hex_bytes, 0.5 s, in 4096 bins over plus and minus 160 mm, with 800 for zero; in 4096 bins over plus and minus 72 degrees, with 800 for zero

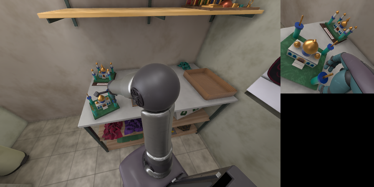R -201 537 477, 0 100 0, -44 0 90, 42, tips 15 18 125, 23 75 126, 6 75 125, -10 41 64, -22 39 59. Base. Camera 1466, 0 71 71, 100 0 0

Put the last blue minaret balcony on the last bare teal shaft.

5C294471A8018009638FB800800800800800800800800800800801814800800800800800800
